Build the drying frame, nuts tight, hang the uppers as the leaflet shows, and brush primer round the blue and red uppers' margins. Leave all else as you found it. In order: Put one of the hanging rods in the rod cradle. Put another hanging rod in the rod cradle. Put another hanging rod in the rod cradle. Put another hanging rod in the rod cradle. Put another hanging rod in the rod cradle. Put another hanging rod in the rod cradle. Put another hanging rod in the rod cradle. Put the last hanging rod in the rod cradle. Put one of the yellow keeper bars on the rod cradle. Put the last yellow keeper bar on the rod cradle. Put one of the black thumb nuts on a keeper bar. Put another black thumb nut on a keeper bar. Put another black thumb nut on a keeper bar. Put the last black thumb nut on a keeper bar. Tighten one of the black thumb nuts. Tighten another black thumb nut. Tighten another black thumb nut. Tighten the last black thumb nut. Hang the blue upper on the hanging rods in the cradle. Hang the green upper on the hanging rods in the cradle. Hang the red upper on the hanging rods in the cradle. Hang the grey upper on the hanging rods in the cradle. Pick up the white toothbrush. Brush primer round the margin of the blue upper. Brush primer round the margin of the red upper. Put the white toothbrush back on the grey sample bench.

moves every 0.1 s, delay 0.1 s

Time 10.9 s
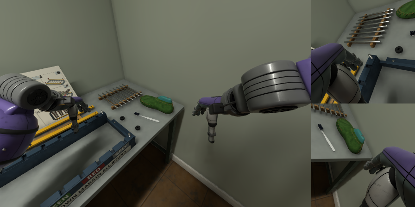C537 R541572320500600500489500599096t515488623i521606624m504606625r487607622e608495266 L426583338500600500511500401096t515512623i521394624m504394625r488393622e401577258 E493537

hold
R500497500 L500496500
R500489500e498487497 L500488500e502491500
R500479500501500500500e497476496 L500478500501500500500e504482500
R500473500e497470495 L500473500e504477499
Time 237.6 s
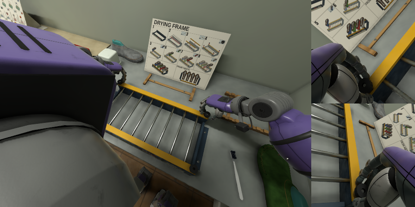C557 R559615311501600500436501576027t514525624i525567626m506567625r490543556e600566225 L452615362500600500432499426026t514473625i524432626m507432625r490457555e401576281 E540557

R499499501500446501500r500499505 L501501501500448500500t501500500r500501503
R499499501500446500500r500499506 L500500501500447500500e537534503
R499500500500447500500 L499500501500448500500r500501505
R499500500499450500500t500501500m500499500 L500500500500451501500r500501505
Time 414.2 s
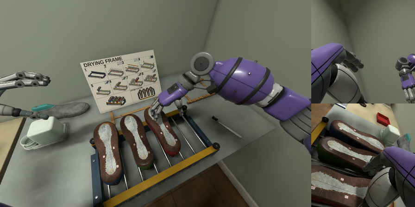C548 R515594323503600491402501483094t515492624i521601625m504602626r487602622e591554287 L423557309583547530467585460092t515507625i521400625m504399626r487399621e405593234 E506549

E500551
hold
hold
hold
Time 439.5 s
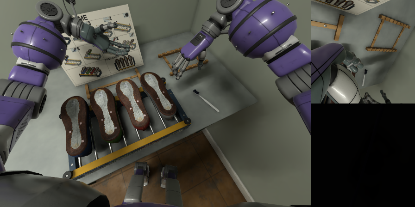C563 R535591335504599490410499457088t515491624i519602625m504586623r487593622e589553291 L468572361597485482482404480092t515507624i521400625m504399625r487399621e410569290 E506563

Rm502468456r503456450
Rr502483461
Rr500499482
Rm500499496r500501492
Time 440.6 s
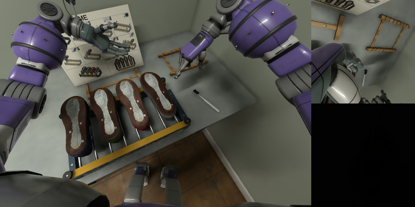C563 R535591335504599490410499457072t515487623i515606623m506544574r490540566e589553291 L468572361597485482482404480092t515507624i521400625m504399625r487399621e410569290 E506563

R519525496502495501500t500507502i500487502
R528535494502493501500t500512501i500483498
R531538493502493501500t500513501i500487496
R531540492503492502500t501510500i500490489
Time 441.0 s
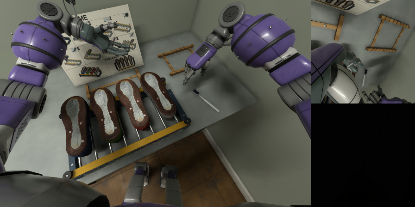C563 R544602333503600493413499450057t514495624i515590624m506544574r490540566e591557287 L468572361597486482482404480092t515507624i521400625m504399625r487399621e410569290 E506563

R532541492503492502500i501489485
R533541493503492501500t500502497i501489487
R532539493503493501500t500505494i501490493
R527535494503493501500t500510486i501491498
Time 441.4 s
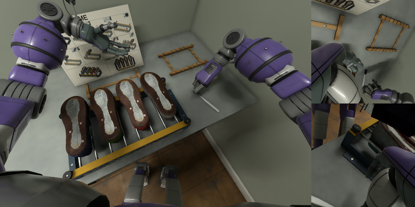C563 R558619330501600497420499440041t515504624i516576608m506544574r490540566e595562281 L468572361597486482482404480092t515507624i521400625m504399625r487399621e410569290 E506563

R522528495502494500500t501511484i501495500
R512515497501497500500t501510487i501495500
R504505499t501509494i501496500
Rt501510498i500497500
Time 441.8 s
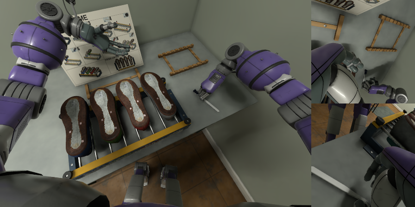C563 R566629328500600500424500435024t516517608i517568608m506543574r490540566e596565278 L468572361597486482482404480092t515507624i521400625m504399625r487399621e410569290 E506563

Rt500504499i500498499
Rt500507497i501492496m500500498r500500498
Rt500499500i500499500m500500501r500500501
Rt501503500i500501501m500500501r500500501
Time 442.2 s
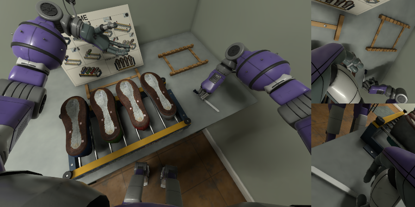C563 R566629328500600500424500435012t517526605i518563606m506543573r490540565e596565278 L468572361597485482482404480092t515507624i521400625m504399625r487399621e410569290 E506563

Rt500503500i500499500m500500501r500500501
Rt501510497i502491496m500500497r500500497
Rt500501500i499500500m500500499r500500499
Rt500498501i499505502m500500501r500500501
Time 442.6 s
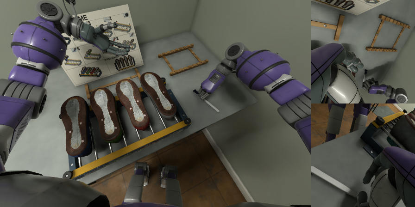C563 R565629328500600500424500435005t518531604i519559605m506543573r490540565e596565278 L468572361597485482482404480092t515507624i521400625m504399625r487399621e410569290 E506563

Rr500500502
Rt500498501
hold
hold
R500511500e498500502
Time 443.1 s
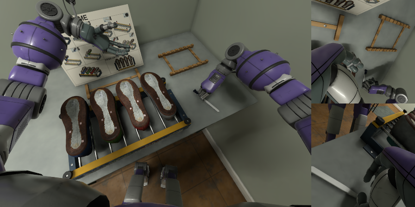C563 R565629328500600500424500435012t517528606i517566608m506543575r490540566e596565278 L468572361597485482482404480092t515507624i521400625m504399625r487399621e410569290 E506563

R501521500
R501521501501499500500
R500516501
R499509500
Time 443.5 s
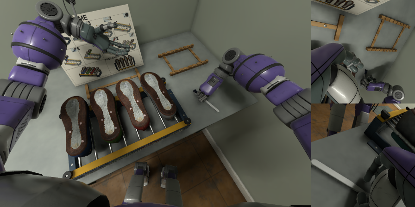C563 R566635328500600500424500435012t517528606i517566608m506543575r490540566e594566279 L468572361597485482482404480092t515507624i521400625m504399625r487399621e410569290 E506563

hold
hold
hold
Rt500505500i500495500 Lt500492500i500507500m500506500r500506500
Lt500486500i500512500m500512500r500512500
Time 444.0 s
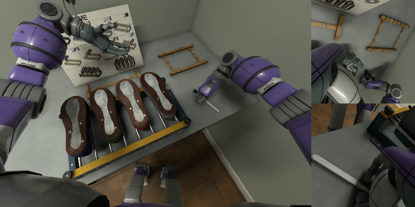C563 R566638328500600500424500435012t517528606i518566607m506543575r490540566e593567280 L468571361597485482482404480092t515507624i521400625m504399625r487400621e410569290 E506563

Lt499486500i500513500m500513500r500512500
Rt500502500i501495500 Lt499486500i500512500m500513500r500512500
Rt500501500 Lt500486500i500513500m500512500r500512500
Rt500501500i500495500 Lt500487500i500512500m500512500r500512500
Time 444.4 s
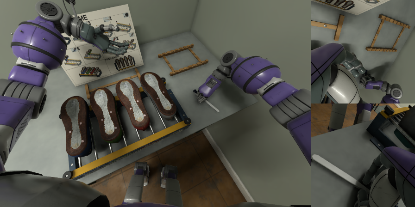C563 R566638328500600500424500435003t517533606i518560608m506543574r490540566e593567280 L468571361597485482482404480059t515490624i521416625m504415625r487414621e410569290 E506563

Rt500503500i500495500 Lt500489500i500512500m500512500r500512500
Rt500503500 Lt500501500i500501500m499500500r500506500
Rt500504500i500495500 Lt500497500i500502500m499500500r500505500
Rt500499500i500499500 Lt500499500i500503500m500504500r500503500
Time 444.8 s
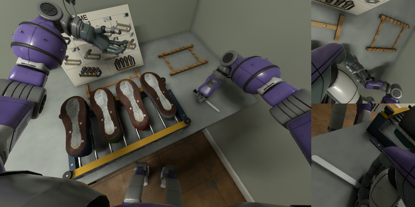C563 R566637328500600500424500435000t517535607i519555608m506543574r490540566e593567280 L468571361597485482482404480040t515480624i521426625m504425625r487427622e410569290 E506563

Rt500501499i500498499m500500498r500500499 Lt500497500m500505500r500503500
Rt500501498m500500497r500500497 Lt500497500m500505500
Rt501503498i501497498m500500497 Lm500499500
Rm500500497r500500497 Lt500494500i500503500m500501500
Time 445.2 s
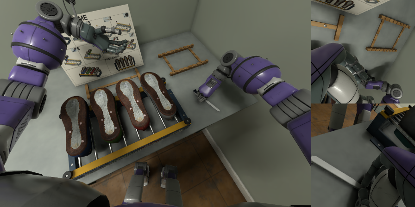C563 R566637328500600500424500435000t517535606i519554608m506543572r490540564e593567280 L468572361597485482482404480033t515477624i521430625m504429625r487430621e410569290 E506563

Rm500500497r500500497 Lt500501500i501500500
Rt500503499i500497499m500500497 Lt500496500i500503500m500503500
Rm500500497r500500497 Lt500501500i500499500m500502500
Rr500501498 Lm500501500
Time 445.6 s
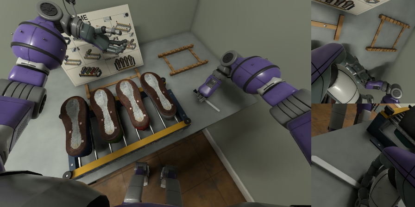C563 R566638328500600500424500435000t518535606i519554607m506543569r490540561e593567280 L468571361597485482482404480028t515475624i521432625m504430625r487430621e410569290 E506563

L500500500503502500500
L499499500507505499500
L499498500511508498500
L499498500514510497500
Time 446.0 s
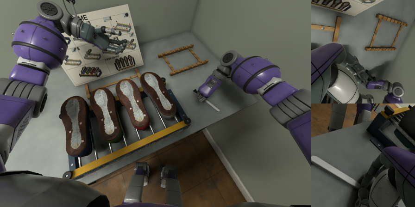C563 R566637328500600500424500435000t518535606i519554608m506543567r490541559e593567280 L468571361596486476480406474029t515475624i521431625m504431625r487430621e411569291 E506563

L499498499516510497500
L499497499516510497500
L499497499516511497500
L499498500516511497500
